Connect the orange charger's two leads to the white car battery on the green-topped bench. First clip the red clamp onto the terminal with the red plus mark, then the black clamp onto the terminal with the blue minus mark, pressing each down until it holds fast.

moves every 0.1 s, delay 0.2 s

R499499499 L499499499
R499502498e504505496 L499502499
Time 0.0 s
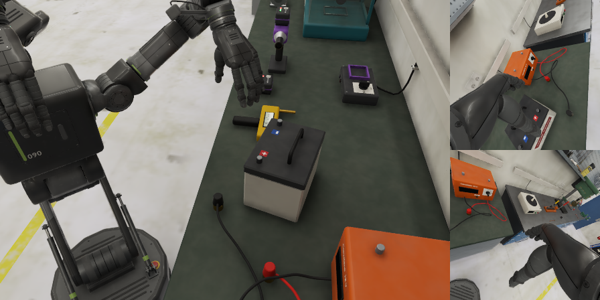C542 R418586371500600500554500416096t515488623i521606624m504606625r487607622l472604602e334570373 L502609421500600500446500584096t515512623i521394624m504394625r487393622l472396602e474600506

R500510498e509517488 L500509498e500508500
R500519497501500500500e512528482 L500519497e500517499
R500526496e513534481 L500526497501500500500e501524499
R500530496e512535481 L500529497e503529499
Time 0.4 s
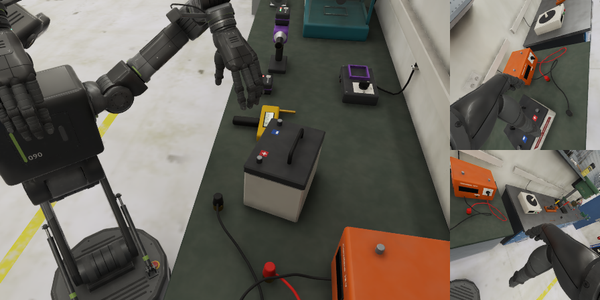C542 R418589371500600500554500416096t515488623i521606624m504606625r487607622l472604602e335573371 L502612421500600500446500584096t515512623i521394624m504394625r487393622l472396602e474602506

R500527498e511533485 L500526498e503528499
R499523500e511530489 L499522499e503527499
R498520501e511528491 L498520501e502527499
R497518502e511527493 L498517502e502526498
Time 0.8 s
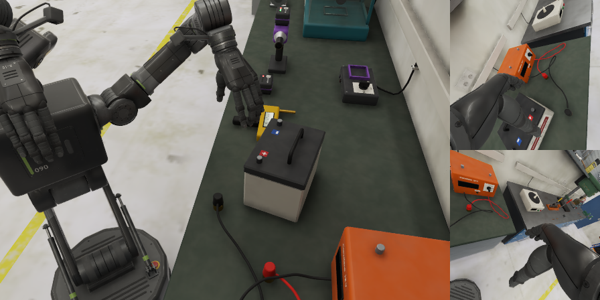C542 R418600370500600501554501416096t515488623i521606624m504606625r487607622l472604602e340587363 L503623420500600501446499584096t515512623i521394624m504394625r487393622l472396602e475612506

R497510502e511522497 L497509502e500520498
R497502503e508511500 L497501501499500500500e499509499
Re504502501 L498497501
R498498501499500500500
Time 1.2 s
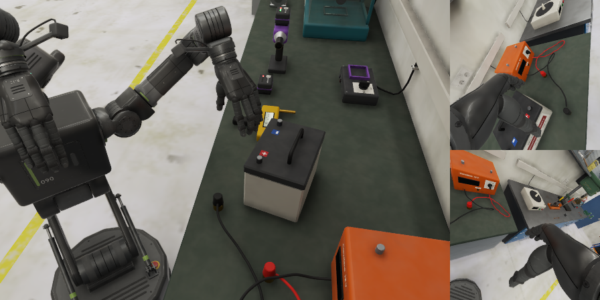C542 R418607371500600501554501416096t515488623i521606624m504606625r487607622l472604602e344598360 L502629420500600500446500584096t515512623i521394624m504394625r487393622l472396602e475622505

hold
R499501499500500500500 L499500499
Lt500498501i500502501m500502500r500502500l500501501
L500502495501498500500t500493501i500507501m500508500r500508500l500505503
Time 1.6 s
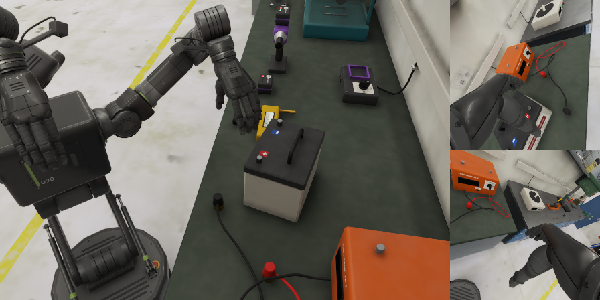C542 R418606371500600500554500416096t515488623i521606624m504606625r487607622l472604602e344598360 L502629421500600500446500584096t515512623i521394624m504394625r487393622l472396602e475623505

L502505490500495500500t500489501i500511501m500512500r500512500l500508504
L505512481500489500500t500488500i500513500m500512500r500512500l501508504
L509518472500484500500t500488500i500511500m500512500r500512500l501508504
L512524463501481499500t500488500i500511500m500512500r500512500l500508503
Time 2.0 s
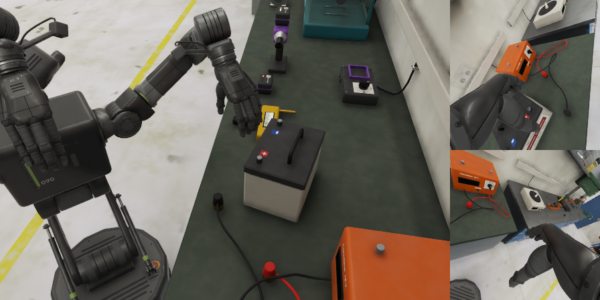C542 R418606371500600500554500416096t515488623i521606624m504606625r487607622l472604602e344598360 L503630418500600500442500582084t515503624i521404626m504404625r487403622l472402606e475621504

L514528457500481499500i500504500m500502500r500507500l500508502
L515531454500481500500t500498500m500501500r500501500l500504501
L515532454500480500500t500498500i500501500m500501500r500502500l500504500
R499499500 L515532455499480500500t500487499i500508499m500506499e502485451
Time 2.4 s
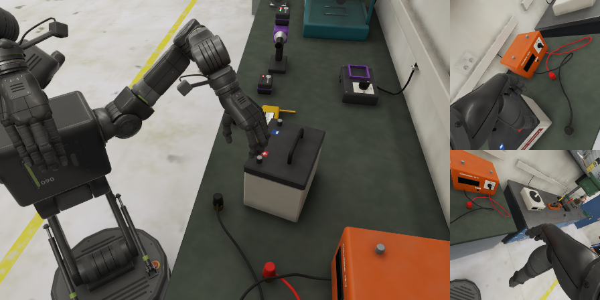C542 R418606371500600500554500416096t515488623i521606624m504606625r487607622l472604602e344598360 L509641403500600501423500564061t515490624i521415625m504413625r488415622l472412609e474613495

L514533456499480499500t500499500i500501500m500501500r500502500l500501500e510498449
L514533458499481499500t500497500i500502500m500502500l500501500e517510448
L514535459500480500500t500505500i500498500l500501500e518517446
L514537459500480500500t500503500l500501500e517523445
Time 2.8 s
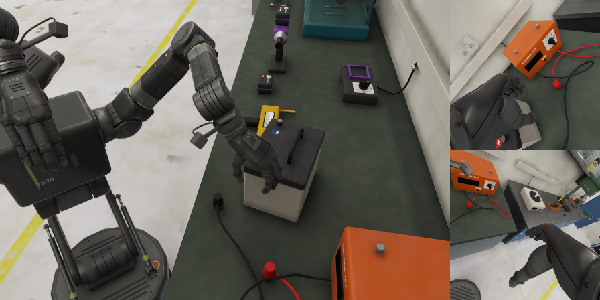C542 R418606371500600500554500416096t515488623i521606624m504606625r487607622l472604602e344598360 L515654386500600501409499541052t515485624i521418625m504416625r488417622l472415609e475607476

L512539461500480499500l500499500e514528446
L511541464499481499500l500499500e512532448
L510542467499481500500e508534450
L508541475500483500500e503529457
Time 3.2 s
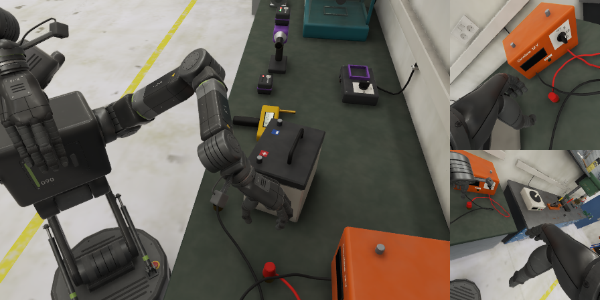C542 R418606371500600500554500416096t515488623i521606624m504606625r487607622l472604602e344598360 L522670369500600501401499514055t515488624i521418625m504418625r488417622l472415609e482616453

L505538482500485499500e502528466
L502528490499490499500e504524480
L500518497
L499507500500499500500
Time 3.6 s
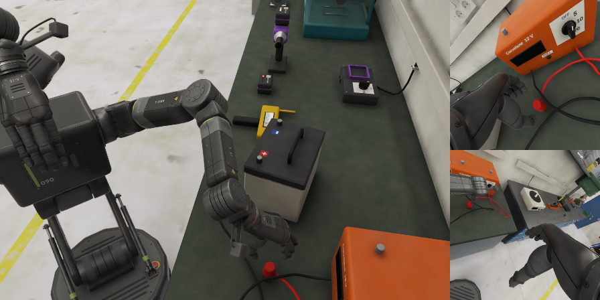C542 R418606371500600500554500416096t515488623i521606624m504606625r487607622l472604602e344598360 L525686359499600501400500491056t515488624i521418625m504418625r488417622l472415609e485628436

hold
L498499500
hold
hold
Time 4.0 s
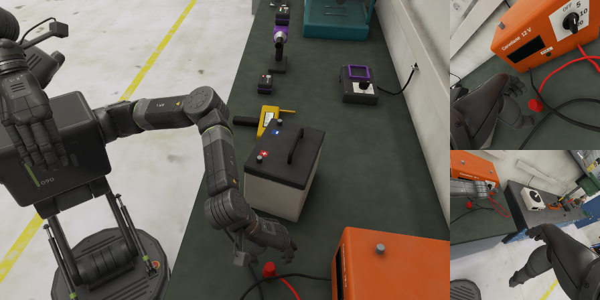C542 R418606371500600500554500416096t515488623i521606624m504606625r487607622l472604602e344598360 L526690359499600501401499489056t515488624i521418625m504418625r488417622l472415609e486632434

hold
hold
L498497501
hold
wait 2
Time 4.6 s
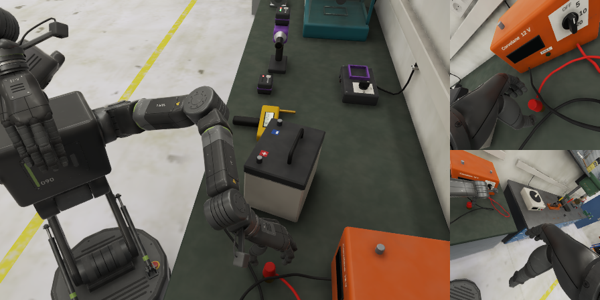C542 R418606371500600500554500416096t515488623i521606624m504606625r487607622l472604602e344598360 L525690359499600501401499489056t515488624i521418625m504418625r488417622l472415609e485632434

L499501500499496499500t500495500i500505500m500505500r500505500l500505500e502507498
L499504500499492499500e503513495
L500511500t500495500i500505500m500505500r500505500l500505500e503514493
L500515500500497500500t500496500i500505500m500505500r500505500l500505500e502510496
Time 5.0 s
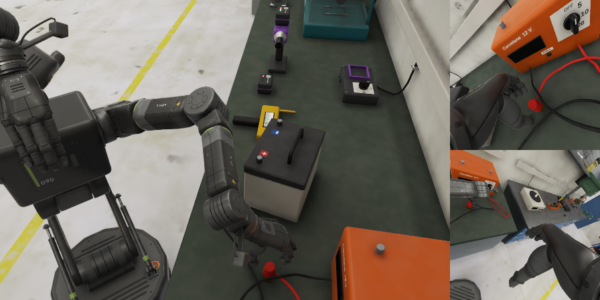C542 R418606371500600500554500416096t515488623i521606624m504606625r487607622l472604602e344598360 L525690359500600500401500486051t515486624i521420625m504420625r488419622l472418609e486633434

L500519500t500496500m500505500r500505500l500505500e502509498
L499518500i500504500m500505500r500505500l500505500e502508499
L499517501t500496500i500504500m500505500r500505500l500505500e502509498
L499510501t500496500i500504500m500505500r500505500l500505500
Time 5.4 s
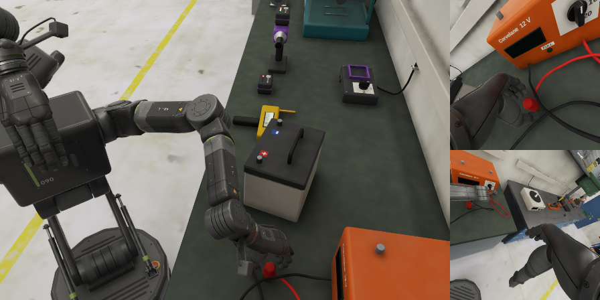C542 R418606371500600500554500416096t515488623i521606624m504606625r487607622l472604602e344598360 L526697359500600500402500481040t515481624i521426625m504426625r488426622l472424609e487637432

Lt500496500i500504500m500505500r500505500l500505500
Lt500496500i500504500m500505500r500505500l500505500
Lt500496500i500504500m500505500r500505500l500505500
Lt500496500i500504500m500505500r500505500l500505500
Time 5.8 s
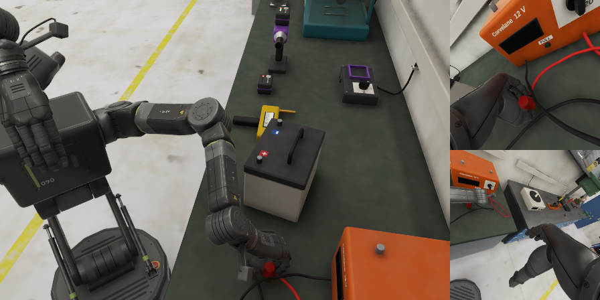C542 R418606371500600500554500416096t515488623i521606624m504606625r487607622l472604602e344598360 L526701359500600500402500481030t515477624i521431625m504432625r488432622l472430609e488639432

Lt499500500i500504500m500500499r500505500l500506500
Lt500498499i500499500m500501499l501503500
Lt501489498i500503499m500503499
L498498501t502480495i500507498m500506499
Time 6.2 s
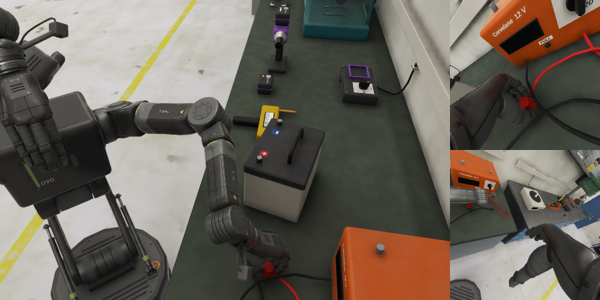C542 R418606371500600500554500416096t515488623i521606624m504606625r487607622l472604602e344598360 L526701359500600500402500481027t515476625i521434625m504435625r488438622l472437609e488639432

L497494503i500508498
L496489507i499509498m500507498r500501500l500501500
L491485518500501500500t501483495r500502500
L486482530500503500500
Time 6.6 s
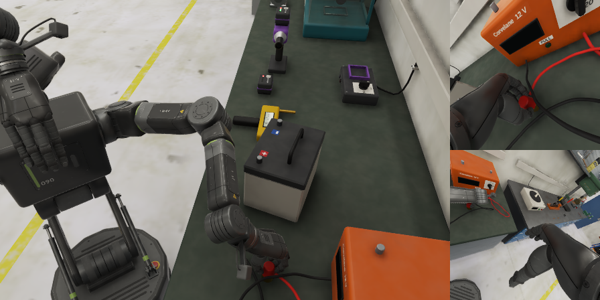C542 R418606371500600500554500416096t515488623i521606624m504606625r487607622l472604602e344598360 L525700360500600500402500481024t516472624i521433625m504434626r488439622l473438609e488639432

L483480540499506500500t501482495i500511497m501508497l500501500
L482479545499509500500t501480494i500512497m501509497
L483474544499510500500t502477493i500513496m501510497
L486466539500511500500t502476492i499514496e505497550
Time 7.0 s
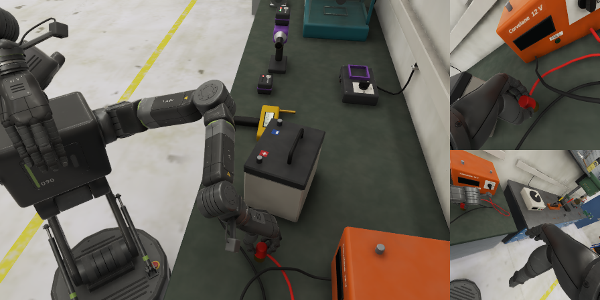C542 R418606371500600500554500416096t515488623i521606624m504606625r487607622l472604602e344598360 L520694372500600499401500487023t516472624i521433626m504434626r488441622l473439609e490634445

L489458531500511500500e502499543
L492453525500511501500t502476492m500511496r500501500l500501500
L495451522499511501500
L496450521499511500500
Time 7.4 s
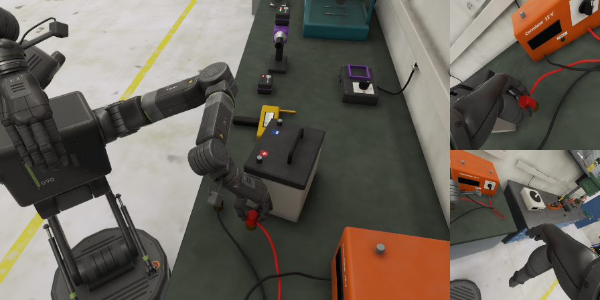C542 R418606371500600500554500416096t515488623i521606624m504606625r487607622l472604602e344598360 L515680387500600498400500503023t516472624i521433626m504434626r488441622l473439609e492632466

L498450524499511500500
L500453527499511500500
L504457532499511500500
L508460536499511500500
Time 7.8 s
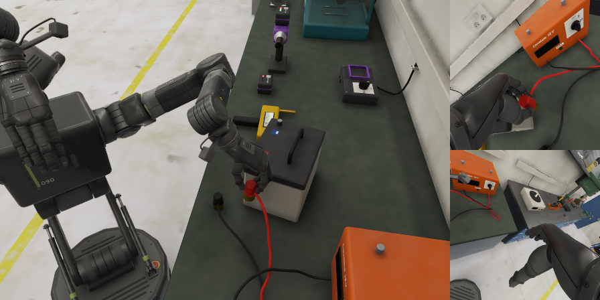C542 R418606371500600500554500416096t515488623i521606624m504606625r487607622l472604602e344599360 L514661396499600497402500518023t516472624i521433626m503434626r488442622l473440609e490631478

L511466540499511500500
L513474541499511500500
L511490538499510500500
L509505530499508500500
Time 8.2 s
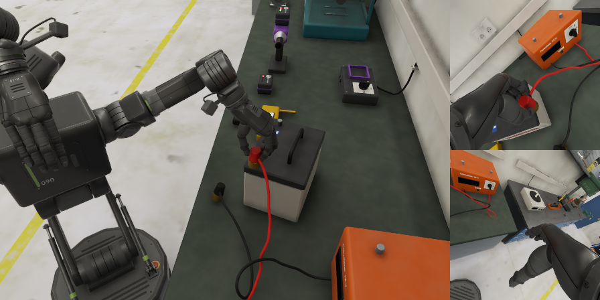C542 R418606371500600500554500416096t515488623i521606624m504606625r487607622l472604602e344599360 L518646411498600496406500533023t516472624i521433626m503434626r488442622l473440609e489634489

L505514517500505500500
L501514506
L498507500
hold
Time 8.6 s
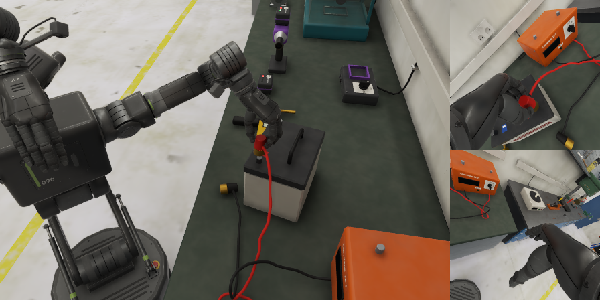C542 R418606371500600500554500416096t515488623i521606624m504606625r487607622l472604602e344599360 L521649421497600495410500543023t516472624i521433626m503434626r488442622l473440609e489643498

hold
hold
hold
L499500500
L500502499
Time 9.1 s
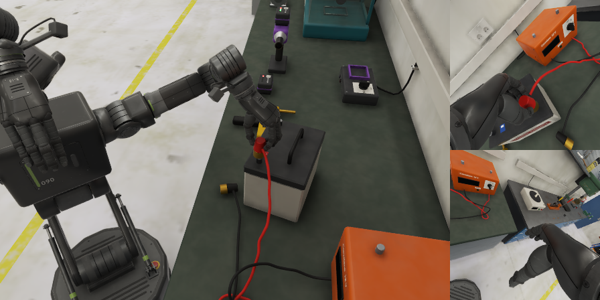C542 R418606371500600500554500416096t515488623i521606624m504606625r487607622l472604602e344599360 L521650421497600495409500542023t516472624i521433626m503434626r488442622l473440609e489645498

L500504499
L500504500
L500503502
L500502503
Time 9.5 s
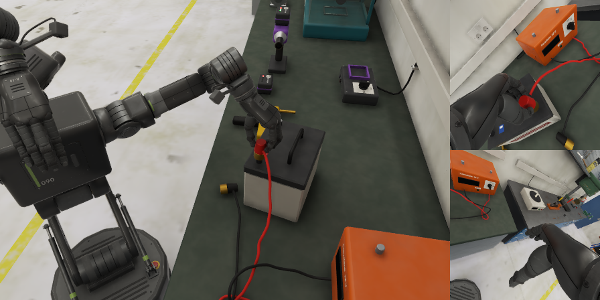C542 R418606371500600500554500416096t515488623i521606624m504606625r487607622l472604602e344599360 L521652420498600495409500542023t516472624i521433626m503435626r488442622l473440609e489645498

L499502502
L498503501499500499500
L497504500498500498500
L497505501497500498500
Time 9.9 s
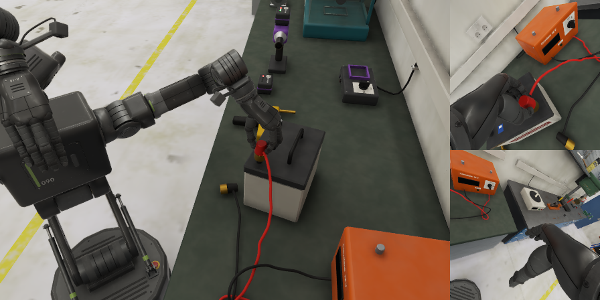C542 R418606371500600500554500416096t515488623i521606624m504606625r487607622l472604602e344599360 L522653421498600495409500542023t516472624i521433626m503435626r488442622l473440609e489647499

L498504501497500498500
L498504501
L498504500499500499500
L498505500
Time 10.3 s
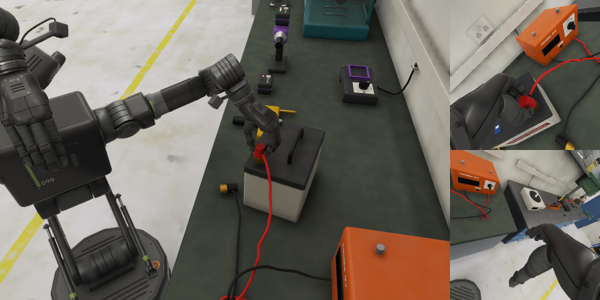C542 R418606371500600500554500416096t515488623i521606624m504606625r487607622l472604602e344599360 L521656421500600492410504543023t516472624i521433626m503435626r488442622l473440609e489650501

L499505500
L499507501
L499509501
L500511500
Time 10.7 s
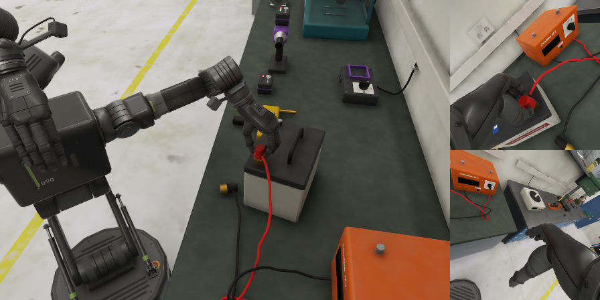C542 R417606371500600500554500416096t515488623i521606624m504606625r487607622l472604602e344599360 L521657421501600491410505542023t516472624i521433626m503435626r488442622l473440609e489652502

L500513500
L500515500
L501499499500500500500
L500499499501500501500
